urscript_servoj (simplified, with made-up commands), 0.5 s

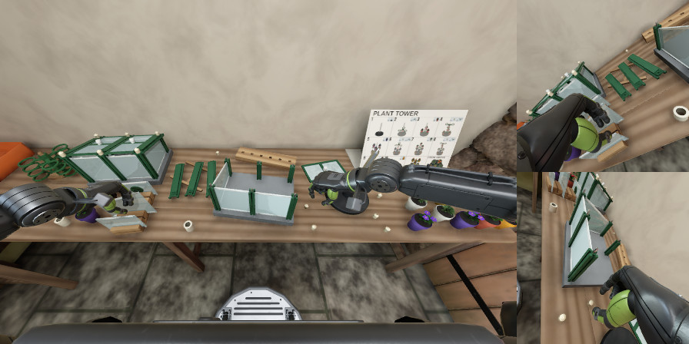R joints 92 67 -113 119 74 -34 10, 419 -206 143, 0 0 -100, 67 74 0, 15, tips 15 25 124, 15 67 126, 6 44 74, -10 40 66, -21 39 59. L joints 82 99 -100 124 55 -44 45, 376 421 165, 0 0 -100, -100 -8 0, 12, tips 15 -34 124, 23 -60 125, 6 -60 125, -10 -40 66, -22 -39 59. Torso joints 442. Base. Head 0 49. Camera 100 1 648, 66 0 -75, 0 -100 0
right: servoj([1.6056, 1.1754, -1.9777, 2.0827, 1.2892, -0.5945, 0.1659])
right: rq_move(215)
right: set_thumb([0.015, 0.025, 0.124])
right: set_index([0.015, 0.067, 0.126])
right: set_middle([0.006, 0.044, 0.074])
right: set_ring([-0.010, 0.040, 0.066])
right: set_little([-0.021, 0.039, 0.059])
left: servoj([1.4295, 1.7342, -1.7438, 2.1729, 0.9546, -0.7730, 0.7783])
left: rq_move(223)
left: set_thumb([0.015, -0.034, 0.124])
left: set_index([0.023, -0.060, 0.125])
left: set_middle([0.006, -0.060, 0.125])
left: set_ring([-0.010, -0.040, 0.066])
left: set_little([-0.022, -0.039, 0.059])
set_torso([0.442])
set_base([0.000, 0.000, 0.0000])
set_head([-0.0006, 0.8511])

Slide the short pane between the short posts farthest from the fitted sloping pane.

right: servoj([1.6034, 1.1752, -1.9784, 2.0820, 1.2863, -0.5918, 0.1668])
right: rq_move(216)
right: set_thumb([0.015, 0.026, 0.125])
right: set_index([0.015, 0.068, 0.126])
right: set_middle([0.006, 0.043, 0.074])
right: set_little([-0.021, 0.039, 0.060])
left: servoj([1.4327, 1.7739, -1.8426, 1.9674, 1.0754, -0.5932, 0.5656])
left: set_middle([0.006, -0.061, 0.125])
left: set_little([-0.021, -0.039, 0.059])
set_torso([0.444])
set_base([0.000, 0.000, -0.0001])
